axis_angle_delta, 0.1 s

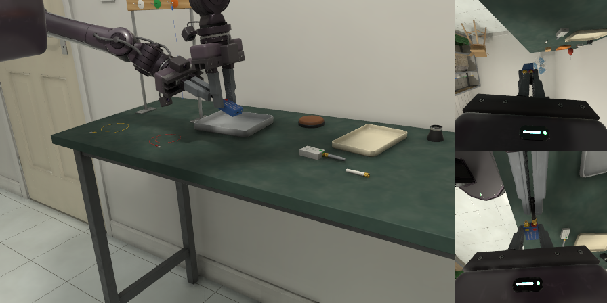R 412 -266 147, -2 -10 -99, 99 -17 0, 29. L 429 -214 153, -16 -94 -31, 96 -22 16, 6. Camera -334 -766 370, 78 52 -35, 54 -84 -7

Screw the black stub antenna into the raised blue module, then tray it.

right position: 0.0 0.0 0.0; rotation: 0.50 0.17 0.85 0.1; gripper: 0.1
left position: 0.0 -0.2 0.1; rotation: -0.17 -0.94 -0.31 26.3; gripper: 0.0
